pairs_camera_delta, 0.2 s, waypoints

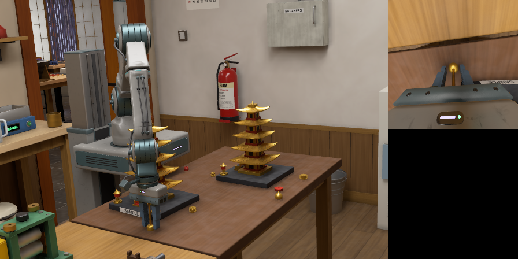R -129 279 1574, 6 97 22, -81 -8 59, 33. Base. Camera 631, -6 -97 -22

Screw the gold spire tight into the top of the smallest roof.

position x=+0 y=+2 z=+1 rotation rx=+0.1 ry=+0.0 rz=+0.0 grip=-33 | base forward=+0 left=+0 turn_left=+0.0
